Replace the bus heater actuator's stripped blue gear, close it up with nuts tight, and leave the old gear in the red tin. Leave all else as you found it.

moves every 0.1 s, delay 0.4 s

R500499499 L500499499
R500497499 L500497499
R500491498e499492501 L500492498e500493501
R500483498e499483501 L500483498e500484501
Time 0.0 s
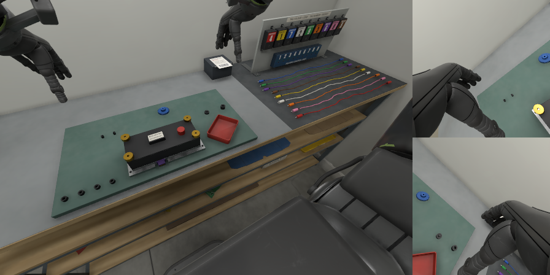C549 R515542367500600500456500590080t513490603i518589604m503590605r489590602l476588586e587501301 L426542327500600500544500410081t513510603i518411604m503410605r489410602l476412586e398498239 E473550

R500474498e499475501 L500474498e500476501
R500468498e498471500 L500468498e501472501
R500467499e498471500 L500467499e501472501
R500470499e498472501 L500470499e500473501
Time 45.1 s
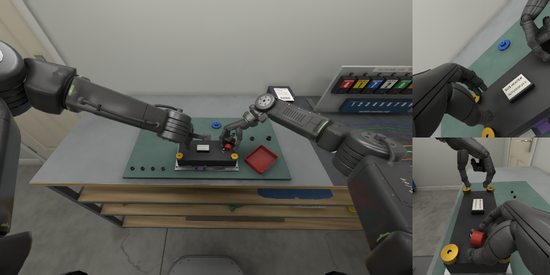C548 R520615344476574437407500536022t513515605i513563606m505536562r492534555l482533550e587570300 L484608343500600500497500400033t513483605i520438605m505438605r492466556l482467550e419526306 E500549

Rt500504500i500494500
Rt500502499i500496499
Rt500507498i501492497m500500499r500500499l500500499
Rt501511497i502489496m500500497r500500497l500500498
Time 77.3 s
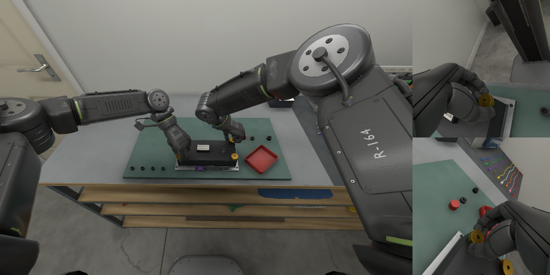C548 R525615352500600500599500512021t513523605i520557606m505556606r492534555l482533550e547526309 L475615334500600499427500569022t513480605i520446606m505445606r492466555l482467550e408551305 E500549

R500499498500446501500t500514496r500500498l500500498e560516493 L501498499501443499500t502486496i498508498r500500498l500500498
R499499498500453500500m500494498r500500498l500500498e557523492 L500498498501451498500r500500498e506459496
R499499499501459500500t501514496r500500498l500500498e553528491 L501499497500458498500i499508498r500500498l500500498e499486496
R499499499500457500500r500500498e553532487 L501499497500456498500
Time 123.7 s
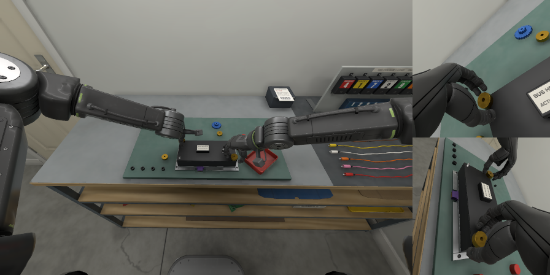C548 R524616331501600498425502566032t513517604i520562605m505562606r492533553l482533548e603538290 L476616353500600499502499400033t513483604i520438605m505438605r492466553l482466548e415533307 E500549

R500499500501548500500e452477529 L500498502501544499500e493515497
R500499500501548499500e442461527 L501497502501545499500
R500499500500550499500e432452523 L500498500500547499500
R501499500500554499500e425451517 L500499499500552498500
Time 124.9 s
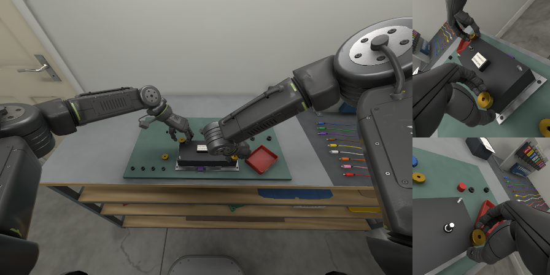C548 R525616332499600501588500547032t513517604i520562605m505561606r492534555l482533550e560524308 L476616353499600500403499524033t513483604i520438605m505438605r492466555l482467550e409554306 E500549

R500499498499497500500t500504500i500497500m500499500e490494497 L500499498500497501500t500499500i500505500m500505500
R500499499500481500500t500504500i500500499e493489496 L500499499500482501500t500501500m500505500
R500499499500465500500t500503499i500497499m500497498 L500500499500467500500i500501500m500505500
R500499499500451500500t500508498i499494499m500493498r500500498l500501498e515490496 L500499499501453500500t500495499i500501499m500501499
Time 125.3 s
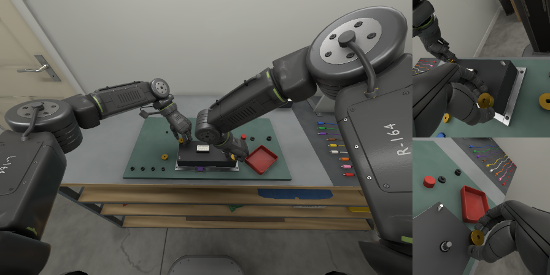C548 R525616332500600501600500503024t513521604i520558605m505557606r492534555l482533550e551521307 L476616353500600500422500562025t513480604i520442605m505442605r492466555l482467550e419555310 E500549

R500499499500442500500t501513496i499491498m500491497l501500498e531496498 L500499499501444500500t501489498i499504499m500504498r500500499l500500498
R499500498500438500500t500514496r500500497l501500498e549507500 L500499499501440500500t501484496i499507498m500507497r500500497
R499499498500438500500t500514496i499492498m500492497l501500498 L500498499501440499500m500508497e478465485
R499499498500447500500m500491497r500500498e545507496 L501498498501449498500i499509498m500509497l501500498
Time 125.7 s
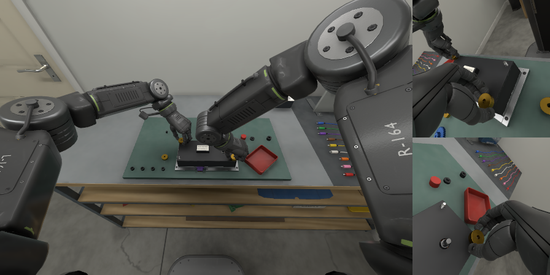C548 R525616332500600501598500519021t513523605i520557605m505556606r492534555l482533550e548518306 L476616353499600500413500550023t513480605i520445606m505445606r492466555l482467550e416553309 E500549

R499499498500458500500r500500498l500500498e542509495 L501498498501459498500r500500498
R499500498500466500500r500500498l500500498e543517496 L501499498500467498500i498508498r500500498l501500498
R499499499500469500500e543519494 L500499499500470499500t502486496i498507498r500500498l500500498e535446505
R499499499501472501500r500500498l500501498e541520493 L499498498500473500500e535455505
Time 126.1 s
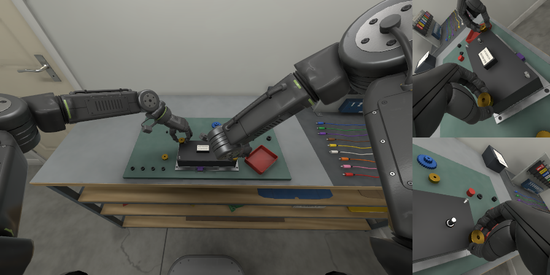C548 R525616333500600500564500577018t513524604i520555605m505555605r492534552l483533547e561518305 L476616353498600500401498486019t512477604i520446605m505445605r492466553l482467548e405546303 E500549

R500500499501474501500e538520492 L499498497499475500500t503485496i499506498m499507497r500500498l500500498e514482501
R500499499500476501500e535519490 L500499497499477500500
R499499499500476500500r500501499l500501499e533519489 L499499498500477499500e479528498
R499499498500477500500e530519489 L499499499501477500500r499499498l500499499e478533498
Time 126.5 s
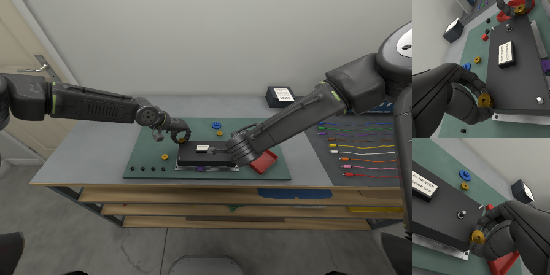C548 R525616332501600500518500598018t512524604i520555605m505555606r492533550l482533545e578523302 L476616353499600500419500442019t512478604i520447605m506446605r492466550l483467546e412525303 E500549

R499499498500472500500e533521486 L499498499501472500500
R499500498500460500500e537525481 L499499499501460500500
R500500498499449500500t502514496i499494498r499501499e537524478 L499499499501449500500
R500500497500443500500e526511482 L499498499501444500500
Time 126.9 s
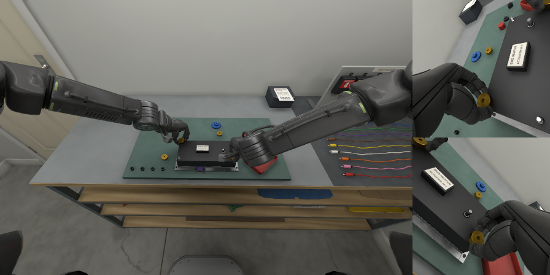C548 R525616332500600500493500600018t513523604i520554605m505555606r492534549l482534544e587527299 L476616353499600499434499425019t511477604i520446605m505445606r492466549l482467544e410527302 E500549

R500500497500443501500e504488493 L500498498501445500500
R499499499500451501500e492480501 L499498498501452500500e533505517
R499499501501459502500e496498503 L499499498501459501500e534497514
R498499501501465501500e507525501 L499499498500464501500e537488512
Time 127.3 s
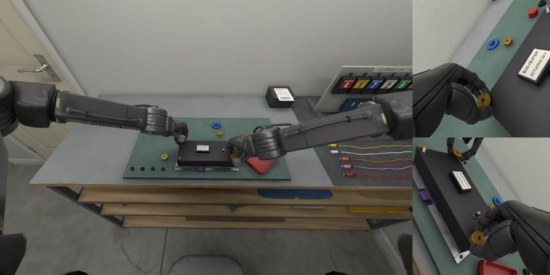C548 R525616332501600499445501584018t512524604i520554605m505555606r492535548l482535543e601535292 L476616353500600499478499403019t512477604i520446605m505445605r491465547l482466543e409537305 E500549

R499499499501463501500 L500499498500464501500t503487496i498508497r500499499l500499499e542480510
R500499499500454500500 L500499498500456500500e555475509
R500499498499445501500 L499499498500447500500e560478507
R499499498499438501500 L499498498500441501500e560486505
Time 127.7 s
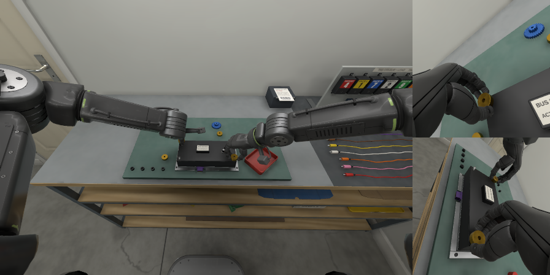C548 R525616332501600500411501546018t512524604i520554605m505555606r491535547l482535543e600532291 L476616353500600500526500403019t513477604i520446605m505445605r491465547l482466543e417537308 E500549

R499499498499439501500 L500498499500442501500e556494503
R499499498500447501500 L500498498500450501500e548496500
R499499498500459501500 L500498498500462500500t500486496m500506498e538498499
R499499498500475500500 L500498498500477500500
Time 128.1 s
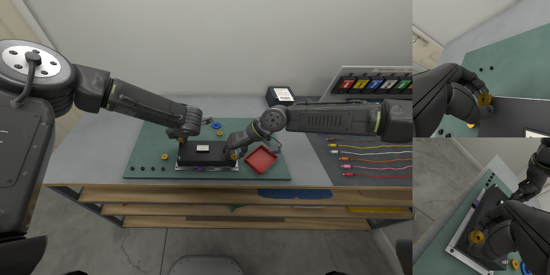C548 R525616333502600500401502489018t514523604i520554605m505554606r491535547l482535543e600547295 L475616353501600500574500433019t514477604i520446605m505446605r491464547l482465542e438529312 E500549

hold
hold
R499499498
hold
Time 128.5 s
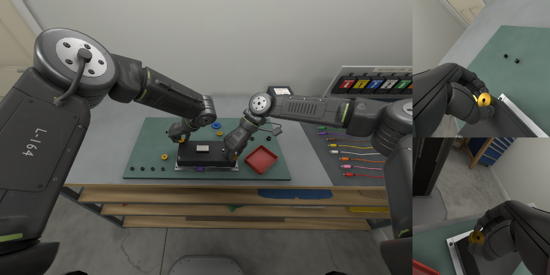C548 R525616332500600500420500440018t514523604i520554605m505554606r491535547l482535543e593550299 L475616353500600500598500479019t514477604i520446605m505446605r491464547l482465542e450527311 E500549

Rt499513496m500494497r500501499 Lt500488497i499508498
R499499498500501500500t500506499i500498500m500497499 L500498498500501500500t500495499i500503499m500503499
R499499498500503500500t500499500i500501500m500501500r500499500 L500498498500503500500t500501500i500499500m500499500
R499499498500515500500r500499500 L500498498500514500500t500501500
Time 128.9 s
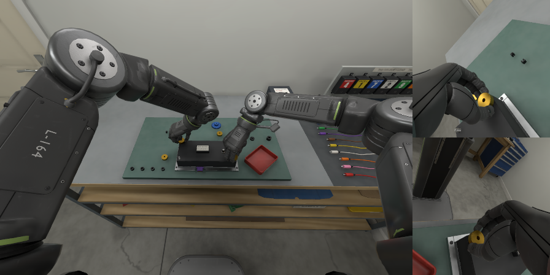C548 R525616332500600500427500432018t514523604i520554605m505554606r491535547l482535543e590550301 L475616353500600500599500488019t513477604i520446605m505446606r491464547l482465542e452527311 E500549

R499500499501530500500t500499500i500502500m500502500e519496488 L499499498500529500500t500502500i499499500m500499500
R500500499501545500500t500499500i500503500m500502500 L499499498500544500500t500502500i500498500m500498500e478488497
R500499499501555501500t500497500i500504500m500504500e529485478 L499500498500553500500t500504500i500496500m500496500e460498499
R500499498500559501500t500496500i500505500m500506500r500500501l500499501 L500500499500557499500t499505500i500496500m500494499r500500503l500501503e448504498
R499498499500561501500t499497500r500499505l500498505 L499500499500557499500t499503500i500497500m500496499r500501503e443507496
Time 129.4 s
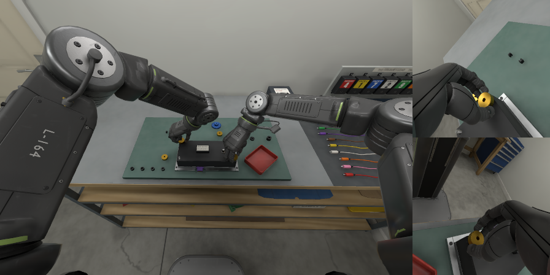C548 R524616332501600500418501443022t514520605i520555605m505555606r491535547l482535543e593550299 L476616353500600500597500474022t513479604i520444605m505444606r491464547l482465542e451526310 E500549

R498498499500556501500m501503500r500499504l500499504 L499499499500553499500r500502506l500502505e444514495
R498498498500549502500t499500500e496463496 L499499498500547499500r500500504l500501502e445519493
R497498496500542502500r500500502l501500501e503491495 L499499499500541499500r500500503e449523492
R497499496500543502500l501500501e514524493 L499500499500542499500r500500502l501500501e450528489
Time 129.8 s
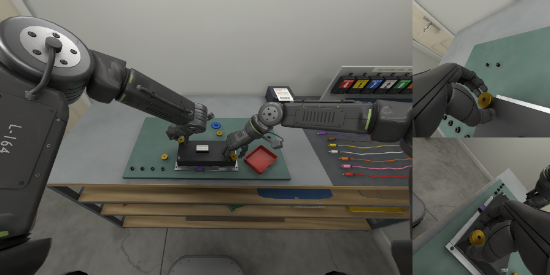C548 R525616333502600501400502496030t514517605i520560605m505560606r491535548l482534544e600546294 L475616353499600499569500428031t513483604i520440605m505439605r491465548l482466544e441524310 E500549

R499499499501550501500r500500502e513539495 L499500499501547500500r500500502e448529485
R501498502502558501500r500500502l500500501 L499500500501553499500
R500497503503563501500l500500501 L498500499500557499500l500500501e462515482
R499497502503561501500r500500502l500500501e476516522 L497500499500557499500r500501501l500500501e472510485
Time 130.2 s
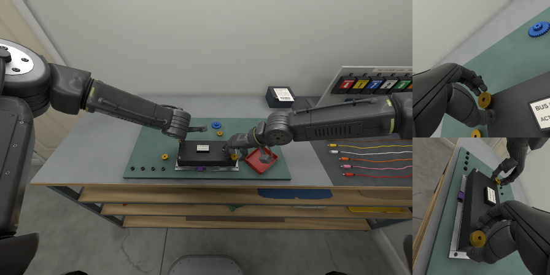C548 R525616332502600499417502555032t513517605i520561605m506562606r492534552l482533548e603537290 L476616353500600499515499401032t513483604i520439605m505438605r492466553l482467547e419531308 E500549

R499497502502556501500l500500501e467502527 L498499499500552499500l500500501e485504491
R499498501501550501500e459486529 L499499501501547499500l500500502e494501496
R499499500501547500500e452472529 L500498502501544499500
R500500499500547499500e439456528 L500498502501544498500
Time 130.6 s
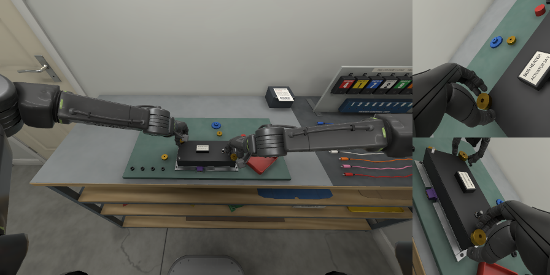C548 R525616332501600499462501592032t513517605i520561605m506562606r492534554l482533549e604546291 L476616353499600499461498408032t513483604i520439605m505438605r492465554l482467548e407536304 E500549

R501499499500549499500e430447523 L500498501500546498500
R501498500500553498500e425448517 L500499499500551498500
R502498501500558498500e426457510 L500499498500556498500
R502498501500562498500e432469505 L501499497500559498500
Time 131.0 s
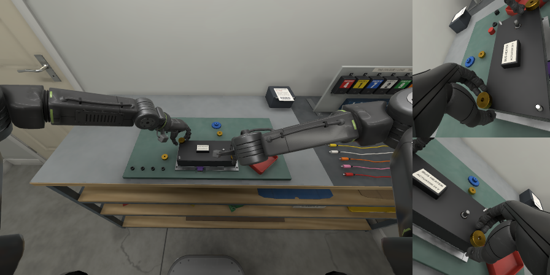C548 R524616332498600500519500598032t513517605i520561605m506562606r492534555l482533549e592544300 L476616353498600499418498443032t513483604i520439605m505438605r492466555l482467550e403537301 E500549

R502498500500562499500e441480502 L502498498500559499500
R501498499500557499500e453488500 L503498498500554499500
R500498499500549500500t500503500i500498500m500496500e465494499 L503499498500547499500t500498500i500503500m500502500e544503519
R500498499500534500500t500506500i500495500m500494500e476496499 L502499498500532500500t500495500i500505500m500504500
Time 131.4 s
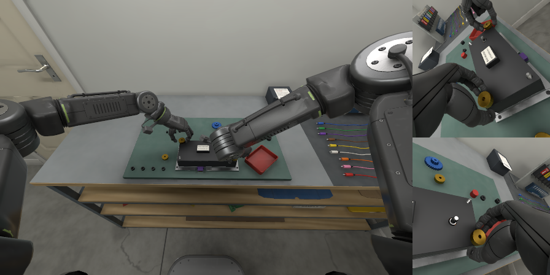C548 R525616332499600500573501569032t513517605i520561605m506562606r492534555l482533550e570528307 L476616353499600500400499498032t513483604i520439605m505438605r492466555l482467550e404550303 E500549

R500498499500519500500 L501499499500519501500i500505500m500504500
R500499498500507500500t500505500i500495500m500494500e489496498 L500498499500507501500t500496500i500505500m501504500
R500499498500498500500t500505500i500495500m500499499 L500499499500498501500t500499500i500505500m501504500
R500499499500481500500t500501500i500499500m500498499e494489495 L500499499501482500500t500502500i500505500m500504500
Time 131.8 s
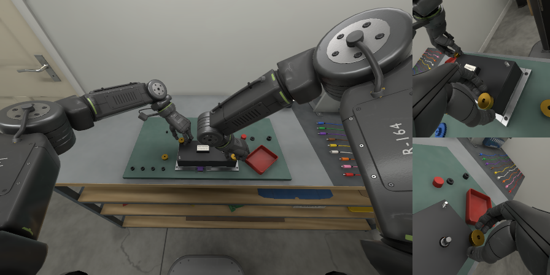C548 R525616332500600501599500512029t513518605i520560605m506560606r492534555l482533549e553522307 L476616353500600500417501555030t513482604i520440605m505439605r492466555l482467550e416555308 E500549

R500499499500465500500t500507498i499498499m500496498r500500499e503489495 L500499499501466500500i500500499m500505500
R500500499500450500500t501512496i499495498m499492497r500500497l501500498 L499499499501452500500i500499499m500505500
R500499498500442500500t501515495i499493498m499492497e529494497 L499500499500444500500t500496499i499504499m500501499e462484480
R500499498500438499500e548506500 L500499499500440500500t501490498i499507499m499504498r500500498l501500498
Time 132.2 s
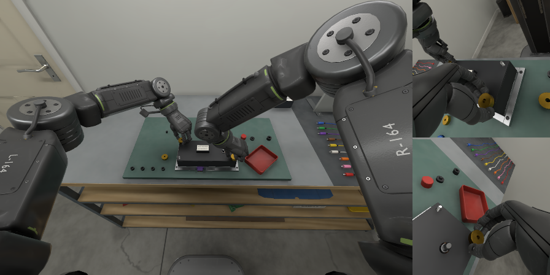C548 R525615332500600501600500504021t513523605i521556606m506557606r492534555l482533549e549520307 L476615353500600499421500562022t513479604i520445606m506444605r492466555l482467550e420554310 E500549

R500499499500439500500t500514496m500492498r500500498l500500498 L500499499500440499500t501485496i499510498m499507496
R500499499501447500500i499492498r500500498e547507496 L500499499501449499500t501487497m500508497r500500497
R499499499500456500500t499514496r500500498l500500498e544509495 L500499499501458498500i498510497l501500498
R499499499500464500500e545516495 L500499499501465499500r500500498
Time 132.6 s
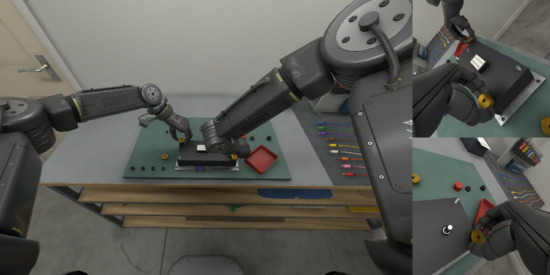C548 R525615333500600500582500557019t514524604i520556605m505555605r492534553l482533548e552516305 L476616353499600500401499512022t513479604i520446605m506444606r492466555l482467550e409551306 E500549

R499499499500467500500i499493498r500500498l501501498e547520493 L500499499501469499500t502487497r500500498l500500498e535443505
R500499499501470501500e544521492 L499499498500472500500i498508498m499506498r500500498l500500498e531456504
R500499499501473501500e541520490 L499499497499474499500
R499499499500475500500r500501498l500500499e536520489 L499499498499475499500t502489497i498507498m500504498r500500498l500500498e488515499
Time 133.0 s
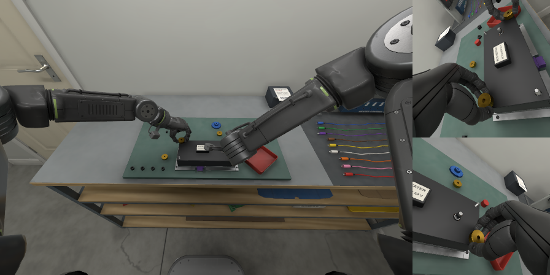C548 R525615333501600500530500595018t513524604i520555605m505556606r492533551l482533546e572520304 L476616353499600500413499452019t512478604i521447605m506446605r492467552l483467547e406535302 E500549

R499499499500475500500e534520488 L499499499500475499500t502491498i499507498r500500498e479530498
R499499499500474500500e533519487 L499499499501474500500t503489497i499508497m500506497r500499498l500499498e480536499
R499499498500464500500e538523482 L499499499501464501500t503487496i498509497m500507497
R500500498500452500500e539525478 L499499499501453500500
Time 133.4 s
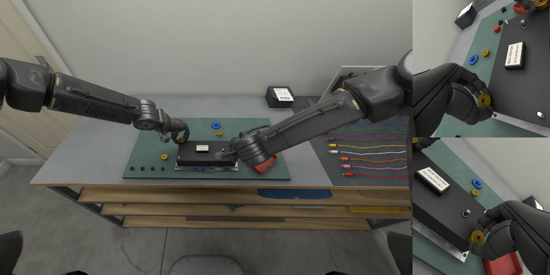C548 R524615332500600500497500600018t512524604i520555605m505555606r492534549l482534544e585527300 L475616353499600499431499427019t511477604i520447606m505445605r492467550l482467545e410526302 E500549

R500500498500444500500e533519479 L499499499501446500500t504488497r500499499l500499499
R500500497500442501500e511496489 L499499499501444500500
R500500498500447501500e495480498 L499499498501449500500
R499499500501455501500t503514496m501490496r500501499l500501499e494490502 L499499498501456501500e533501516
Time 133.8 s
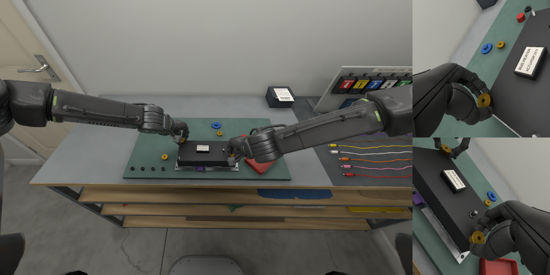C548 R524616332501600500466501594018t511524604i520554605m505555606r492534548l482534543e594532296 L476616353499600499457499410018t511477604i520447605m505445605r492466548l482466544e406534302 E500549

R499499501502462501500e504517501 L499499497500462501500t503487496m499506498r499499499e536491513
R498499500501464501500e510540500 L499499498500464501500e541482512
R499499499500456500500i498495499m500493497r499501500 L500499498500457501500e551474510
R500499498499447500500 L499499498500449501500e562475509
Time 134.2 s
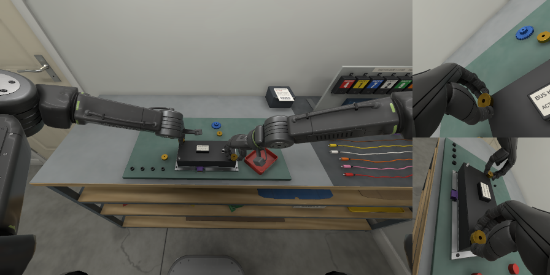C548 R525616332501600499416502554018t510525604i520554605m504557606r492534548l482534543e601533291 L476616353500600500516500401019t513478604i520447605m506445605r492465547l482465543e413539307 E500549

R499499498499439501500 L499499498500442500500e564482507
R499499498499437501500 L499498498500440500500e561487503
R498499498500444501500e467513524 L500498498500447500500t500487497r500499500e553493501
R498499498500454501500 L500498498500457501500e544497499
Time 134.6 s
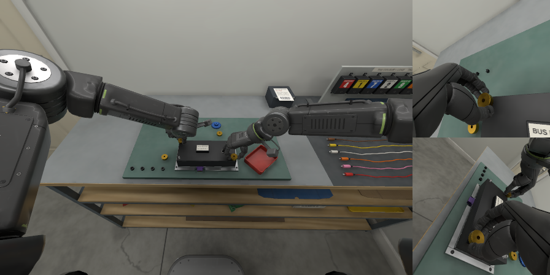C548 R525616333502600501401502512019t514524605i520555605m506555605r492535547l482535543e602541291 L476616353500600500558500419018t513477604i520446606m505445605r491464547l482465543e425534311 E500549

R498499498500471501500 L500498498500473501500
R498499498500485500500 L500498498500486500500e516502500
Rt499515495 Lt501489497m501505498
Lt502488497i499510497m501506498
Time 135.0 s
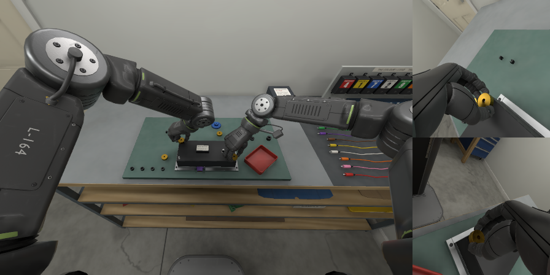C548 R525615332500600500415500447019t514524605i520555605m506555605r491536547l482535543e595549298 L475616353500600500596500471019t513477604i520447606m505446605r491464547l482465543e445528311 E500549

hold
R499499498
Rt499509498i500497499m500496499 L500499498500501500500t501493498i498506498m500504499
R499499498501502499500t500501500i500499500m500499500 L500499498500503500500t500499500i499500500m500501500
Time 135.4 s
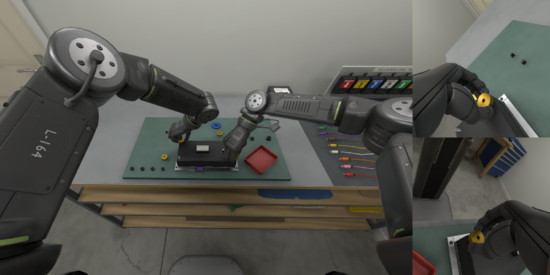C548 R524615332499600500427499432019t514523605i519555605m506555605r491536547l482535543e590550301 L475616353500600500599500488019t512477604i520446606m505445605r491464547l482465543e452527311 E500549

R499499498501511499500t500499500i500501500m500501500 L500499498500511500500t500501500i499499500m500499500
R499499498501526500500t500499500i500502500m500502500e516496491 L499499498500525500500t500502500i500499500m500499500
R500500499501541500500t500499500i500503500m500503500 L499499498500539500500t500502500i500499500m500498500e482488497
R500500499500553500500t501498500i500503500m500503500 L499500498499550500500t500503500i500498500m500497500e464494498
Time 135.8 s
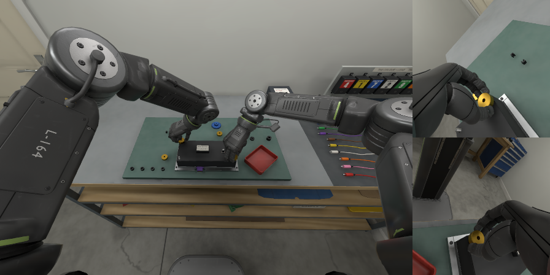C548 R524615332500600500427500432020t514522605i520555605m505555605r491536547l482535543e591550301 L476616353499600500599500488020t513477604i520446606m506444606r491464547l482465543e452527311 E500549

R500500499500559501500t500496500i500505500m500505500r500499502l500499501e527481478 L500500498499556500500t500505500i500493499m500495499r500500501l500501502e449504499
R499499499501560501500r500498505l500498504 L500500499500558499500t500504500r500502505l500501504e443506497
R498498499501557501500t499498500r500500504l500499503 L499499499500555499500t500502500i500496499r500501504l500501503e442512495
R498497498500551502500r500500503l501498503e498461494 L499499499500549499500r500502505e445516493
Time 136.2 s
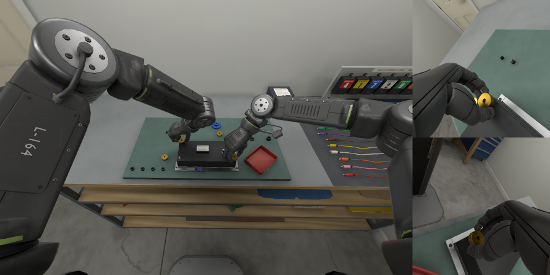C548 R524616332501600501409501458024t513520605i520557605m506557605r491536547l482535543e595549298 L475616353499600500591501459024t513480604i520444606m506442606r491464547l482465543e450524310 E500549

R498497496500544502500r500500502l501500504e502483495 L499499498500543499500r500501504l501501503e447522492
R497498496499542502500e511516493 L499500499500541499500r500501504e449526490
R498499498500548501500r500500502e513536495 L500500499501545499500r500500502e448528486
R500499502502556501500l500500501 L499500500501552499500r500500501l500500502e453523483
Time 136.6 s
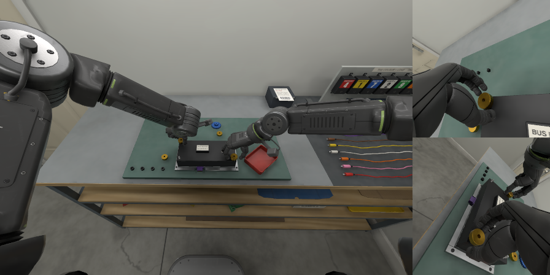C548 R525616333502600501405502531032t513517605i520561605m506562605r491535551l482533546e601536292 L476615353499600499541500409033t513483604i520438605m506438605r491465551l481466546e429526309 E500549

R500497503503562501500r500500502 L498500499500557499500e457518481
R499497503503562501500e479519520 L497500499500558499500e469511484
R498497501502558501500e469507526 L497499499500554499500e481505489
R499499501502553501500e461491529 L498499500500549499500e491500494
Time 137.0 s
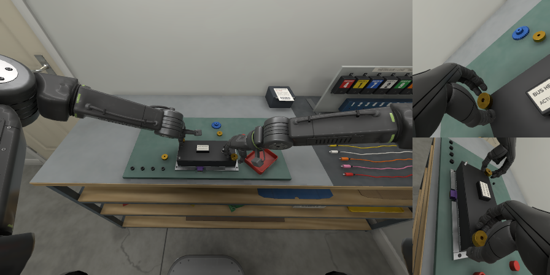C548 R525616331502600498428503569032t513517605i520561605m506562605r491534553l482533549e604540290 L476616353499600499498499400033t513483604i520438605m506438605r491466555l482467549e416533307 E500549

R500499500501549500500e452475530 L500498502501545499500
R500500500500548499500e441458529 L501498502501544498500
R501499499500548499500e432448524 L501498502501545498500
R501499500500552498500e426447518 L500499499500550498500
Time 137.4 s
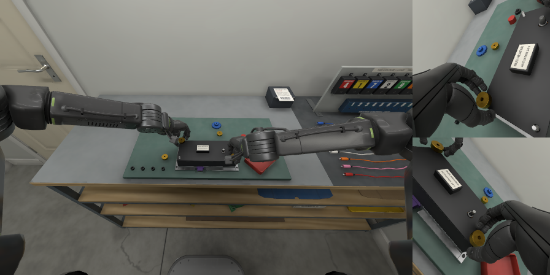C548 R525615332500600499489501599032t513517605i520561605m506562605r491534555l482533550e600547295 L476616352498600499437498422033t513483604i520438605m506438605r491466555l482467550e404537302 E500549

R502498500500557498500e425455511 L500498498500555498500
R502497500500561498500e430466506 L501498498500559498500
R502498500500563499500e439477502 L502499498500560498500
R501498500500559499500e451488501 L502499498500556499500
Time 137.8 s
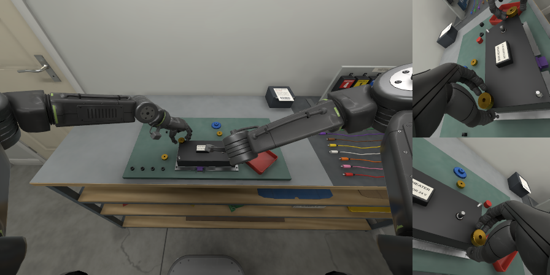C548 R524616332498600500543501590032t513517605i520561605m506562605r491534555l482533550e583536304 L475616353498600500407498463033t513483604i520438605m506438605r491466555l482467550e402542301 E500549

R501498499500552500500t500503500i500499500m500498500e462493500 L502499498500549499500t500499500m500501500e542506521
R500498499500537500500t500506500i500495500m500494500e474496499 L502499498500535500500t500496500i500504500m500505500
R500498499500522500500t500506500 L501499498500521501500
R500499498500509500500t500506500i500495500m500494500e488496498 Lt500496500m500505500
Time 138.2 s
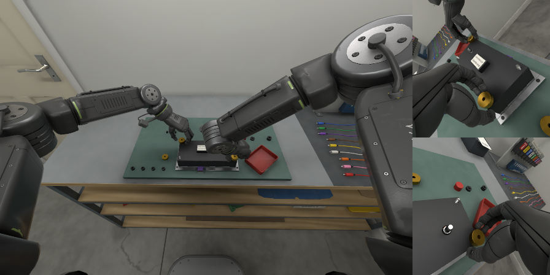C548 R525616332500600500591500542032t513517605i520561605m506562605r491534555l482533550e561524307 L476616353500600500404500528033t513483604i520438605m506438605r491466555l482467550e408553305 E500549

R500499498500500500500t500505500i500495500 L500499499500500501500t500497500i499503500m500505500
R500499499500484500500t500503499i500499500m500498499e493490496 L500499499500485500500t500497500i500503500m500505500e490496496
R500499499500468500500t500508497i499497499m500496498r500500499l500500499 L500499499500469500500t500501500i500503500m499500500
R500499499500453499500t501514496i499494498m499493497r500500498l501500498e510488495 L500499499501455500500i500503501
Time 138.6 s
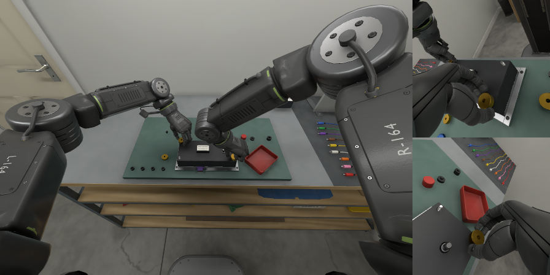C548 R525615332500600500600500502023t513522605i520557605m506557606r491534555l482533550e551521307 L476616353500600500422500563026t513480604i520441605m506442605r491466555l482467550e419555310 E500549

R500499499500444499500t500515495i499493498m499492497e526494497 L500499499501446500500i500504501m500499500e462485481
R500499498500438500500r500500498l501500498e546506500 L500499499501441500500t500496499i499500499m500503499
R500499499500437500500i499493498m500492497r500500498l501500498e553507498 L500499499500440500500t501490498i499503498m500506498r500500498l500500499
R500499499500444501500r500500498 L501498499500446499500t501485496i499506497m500509497l501500498
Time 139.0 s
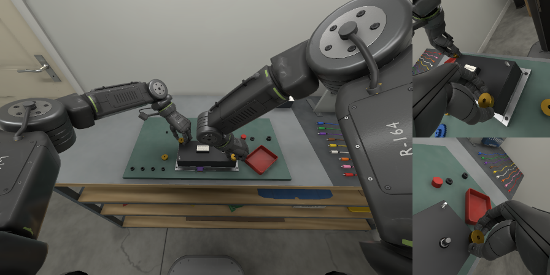C548 R525616332500600500597500523020t513523604i520556605m505556605r491534555l482533549e549518306 L476616353500600500411500546023t512480604i520444605m505444606r491466555l482467550e416554309 E500549

R500499498501454500500r500500498l500500498e544507494 L501498498501456498500i499507498r500500497
R499499498501462500500e545515495 L501498498501463498500l501499498
R500499498500466500500r500500498l500500498e548521494 L501498499501467499500r500500498l501500498e533443504
R500499499500470501500e546522492 L500498498500471500500t502487497r500500498e534453505
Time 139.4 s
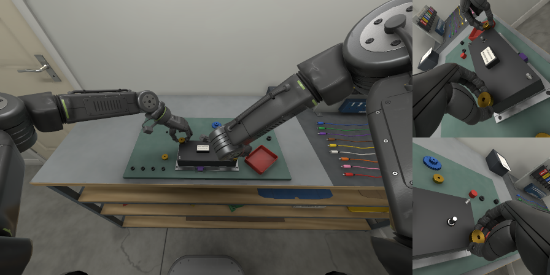C548 R525616333501600500559500580018t514524604i520556605m504555605r492534552l483533547e560518305 L475616353498600500402498481020t513477604i520444605m505444605r491466554l482467549e405546303 E500549

R500499499500472501500e541521490 L500498497500474500500i499505499r500500498l500500498e514481502
R500499499501474501500r500501498l500501499e537520489 L500498497500475499500e491511499
R499499499501475500500e534519488 L500498498500475499500t502488497i499504499m499506498r500500498l500500498e480528498
R499499499500475500500e532519487 L500498499501474499500t503487496i499505498m499508497r500499498l500500498e481534499
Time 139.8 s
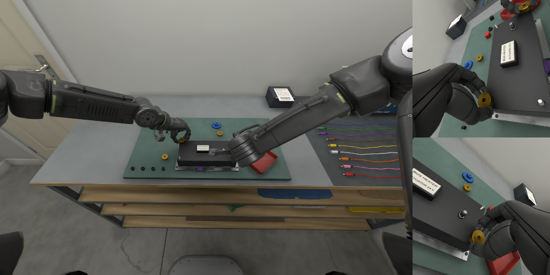C548 R525616332501600500518500598018t513525604i520555605m504556605r492534550l482533545e575521303 L476616353499600500419499441019t512477604i520445605m506446605r492466552l483467547e408530303 E500549

R500499499500465500500e537523482 L500499499501465500500l500499498e488536502
R500499499500453500500e540525478 L500499500501454500500i499506499r500499498
R501499498500445500500e535520478 L500498500501446500500r500499499
R500500498500442500500e514499488 L500498499501444500500
